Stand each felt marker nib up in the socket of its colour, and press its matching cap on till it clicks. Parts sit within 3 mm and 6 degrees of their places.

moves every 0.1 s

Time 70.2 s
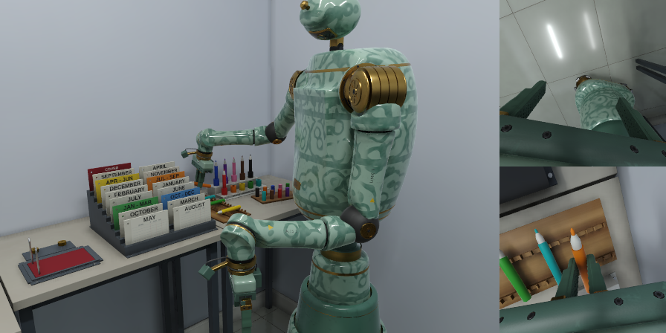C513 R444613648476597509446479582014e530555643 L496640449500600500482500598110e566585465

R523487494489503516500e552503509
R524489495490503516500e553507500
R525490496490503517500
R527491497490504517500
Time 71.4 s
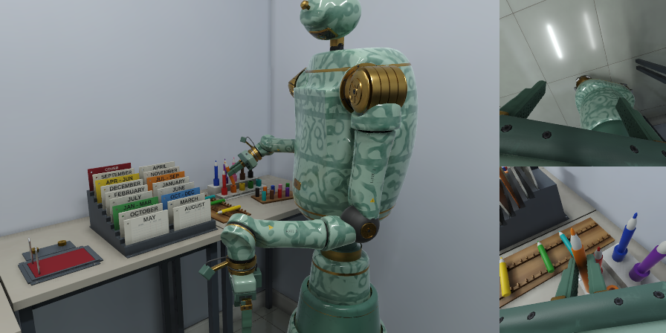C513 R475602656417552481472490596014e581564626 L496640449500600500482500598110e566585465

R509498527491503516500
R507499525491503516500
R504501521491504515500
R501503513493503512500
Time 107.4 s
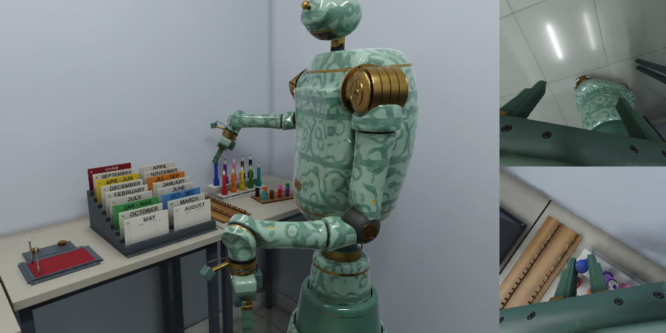C513 R459592671451587503506500600017e556543653 L496640449500600500482500598110e566586465

R500502500
R500502500499500500511
R500501500
hold
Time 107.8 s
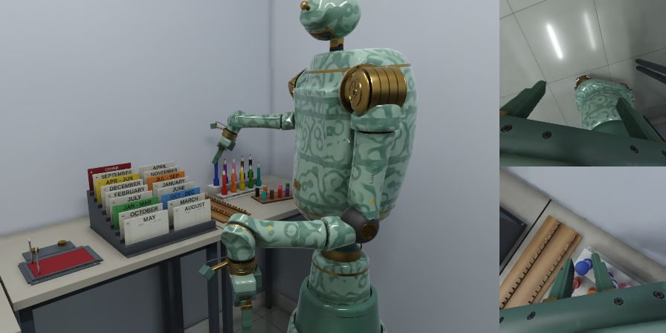C513 R458593671451587502506501600028e556543653 L496640449500600500481500598110e566586465

hold
R502498499
R510491499
R519484499
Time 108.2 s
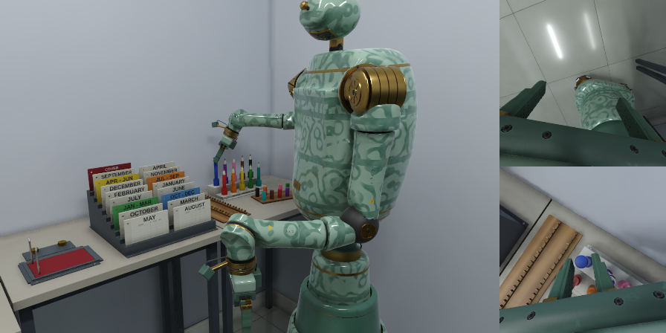C513 R461590671451587502506501600028e558543653 L495640449500600500482500598110e566586465

R531479497
R540480495
R548489493501500500500
R553500490
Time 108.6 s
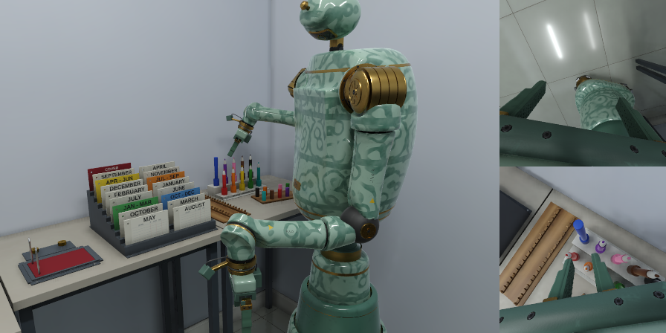C513 R479584668451587503506500600028e573543649 L496640449500600500482500598110e566586465

R554510489e547512469
R553517489e543515463
R552522489e536523455
R549525489500499500500e531522452
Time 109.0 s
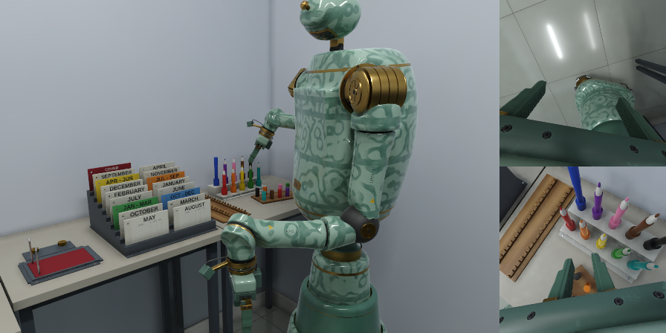C513 R502592664451587503506500600028e592550633 L496640449500600500482500598110e566585465

R548527488e529513454
R549527488e527507455
R548527489e523504456
R548527489e519502458
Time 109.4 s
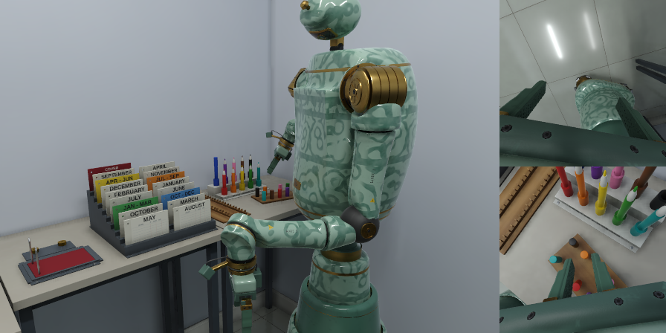C513 R523603659450587503505500600028e604554613 L496640449500600500482500598110e566585465

R545527489500499499500e515501462
R540525491e511501467
R529522494
R517517496
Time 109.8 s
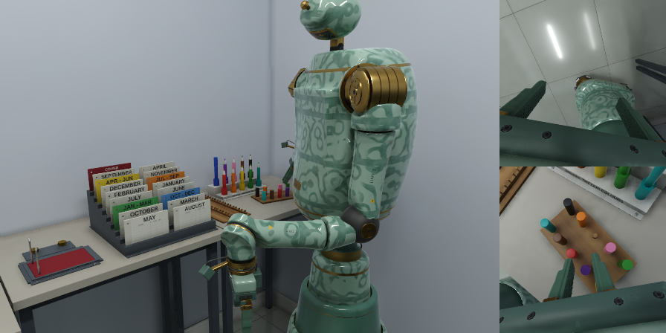C513 R538613656451587502504500600028e609555599 L496640449500600500482500598110e566585465

R508510498
hold
hold
hold
R500512500
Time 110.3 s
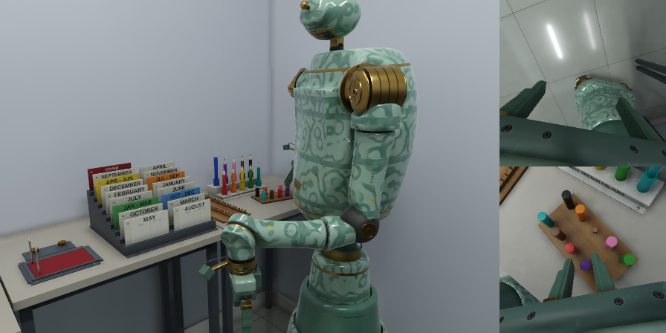C513 R539615656451587502504500600028e609555597 L496640449500600500482500598110e566585465

R500523500
R500522500
R500514500
R500508500
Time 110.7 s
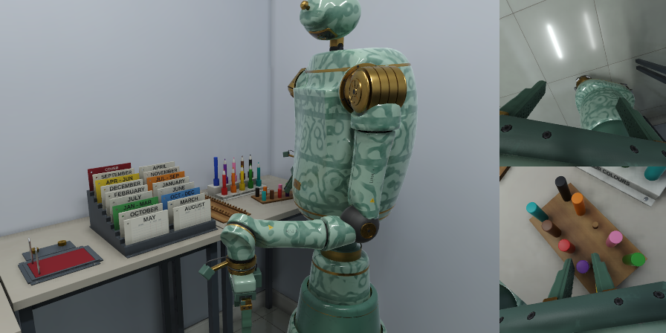C513 R539623656451587502504500600028e606559596 L496640449500600500482500598110e566585465

R500503500
hold
hold
R500500500500500500472
hold
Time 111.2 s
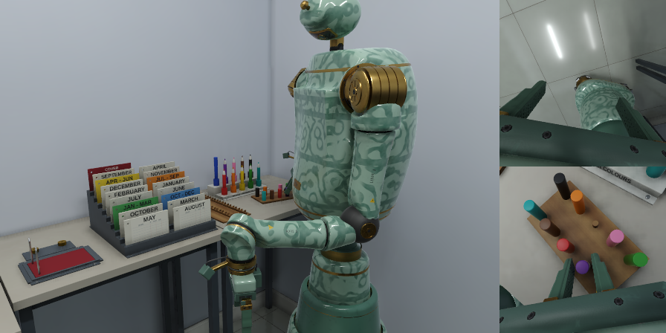C513 R539624656451587502504500600017e606560596 L496640449500600500482500598110e566585465

hold
hold
R500498500
R500488500e503497499
R499476500e507492502
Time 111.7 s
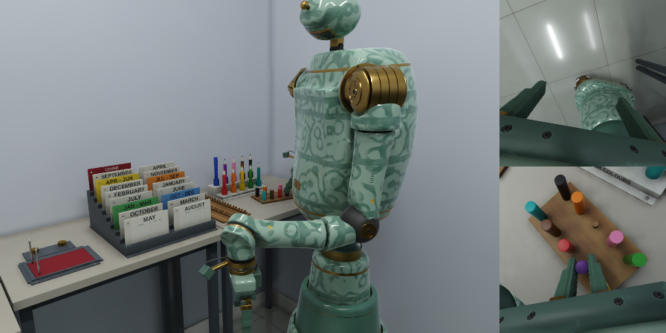C513 R539622656451587502504500600017e606559596 L496640449500600500482500598110e566585465

R492466502e509487511
R482461506e506486521
R469464511
R459469514
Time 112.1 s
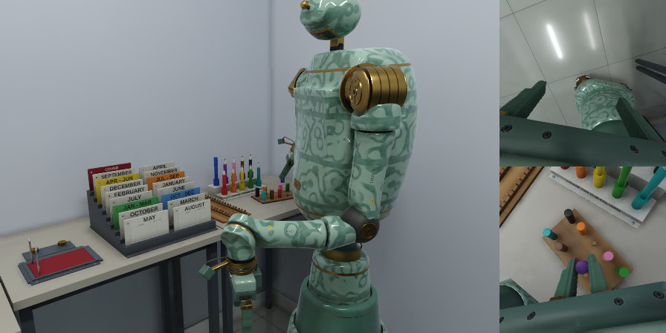C513 R532607658451587502504500600017e608554605 L496640449500600500482500598110e566585465

R454474515499501501500
R452478516e476500543
R451480517e470501543
R450481517e467499542
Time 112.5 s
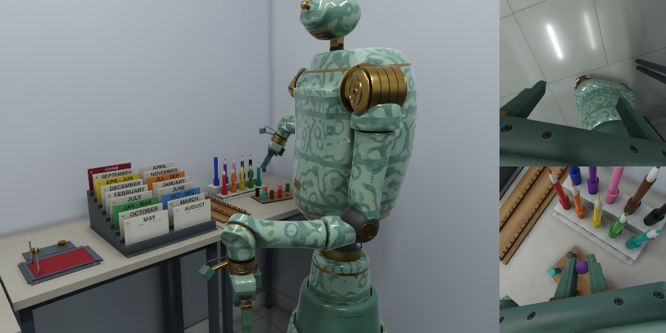C513 R511597665451587502505501600017e598553624 L496640449500600500482500598110e566585465

R451482517501501500500e464496540
R451482517e461494537
R450482517
R451482517
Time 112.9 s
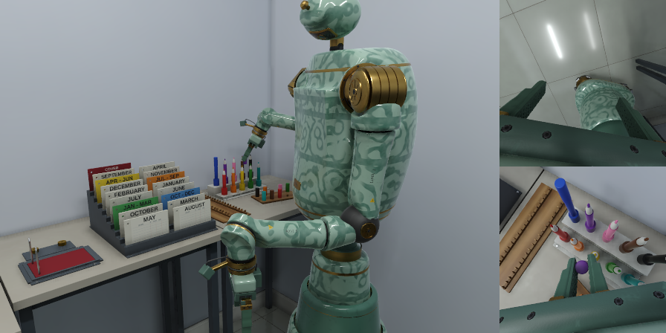C513 R489589672451587503506500600017e581550641 L496640449500600500482500598110e566585465

R453485517
R457488516
R467493512500501501500
R478498509
